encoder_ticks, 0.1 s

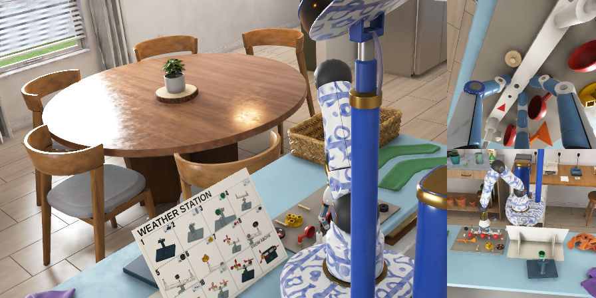R joints 39 33 -10 128 16 20 -63, 296 -262 23, 0 0 -100, 100 1 0, 31, tips 0 -28 147, 20 12 145, -15 11 147. Torso joints 584. Base. Camera -583 975 1048, 67 -60 -43, -70 -71 -10
2497,2423,1939,3509,2225,2271,1332,31,0,-28,147,20,12,145,-15,11,147,584,0,0,2048

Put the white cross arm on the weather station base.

2486,2396,1928,3512,2216,2296,1340,16,0,-21,144,19,11,144,-9,3,144,584,0,0,2048
